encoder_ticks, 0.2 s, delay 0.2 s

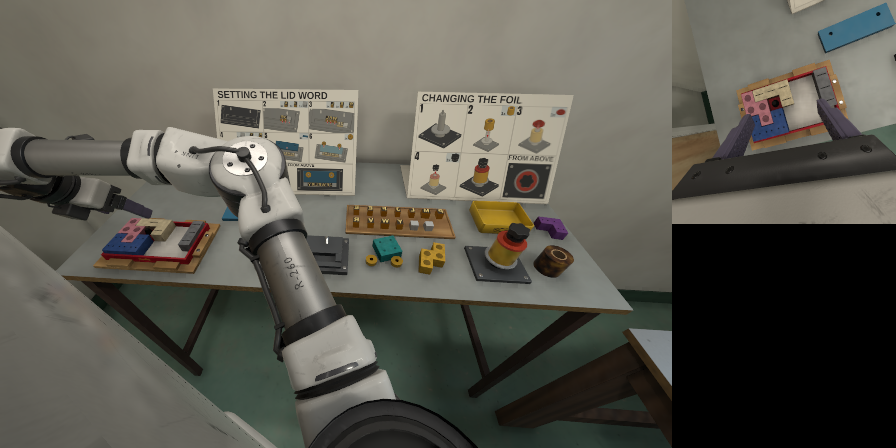R joints -49 109 -94 74 -101 97 99, 382 644 141, 47 19 -86, 36 -93 0, 88. Torso joints 534. Base. Camera 241 41 509, 62 36 -70, 50 -87 0
1493,3287,983,2885,896,3152,3169,88,534,0,0,2048

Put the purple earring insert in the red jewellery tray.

1663,3314,1019,3063,934,3196,3286,48,534,0,0,2048
